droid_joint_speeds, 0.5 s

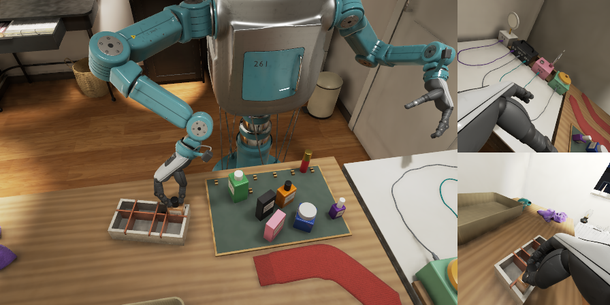R joints 105 53 -125 116 -135 86 -11, 502 -358 102, 41 5 -91, 6 -100 -3, 15, tips 15 31 125, 21 60 125, 4 62 126. L joints -17 39 46 125 77 -71 72, 403 401 208, 43 -81 -41, -68 -59 44, 96, tips 15 12 123, 21 -106 124, 4 -106 125. Torso joints 291. Base. Camera 983 -286 802, -67 11 -74, 16 99 0

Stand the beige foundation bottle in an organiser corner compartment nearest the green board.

[0.00, 0.00, 0.00, 0.00, 0.00, 0.00, 0.00, 0.80, -0.001, -0.030, 0.007, 0.001, 0.021, 0.006, -0.001, 0.015, 0.004, 0.00, 0.00, 0.00, 0.00, 0.00, 0.00, 0.00, 0.00, 0.000, 0.000, 0.000, 0.000, 0.000, 0.000, 0.000, 0.000, 0.000, 0.000, 0.000, 0.000, 0.000]
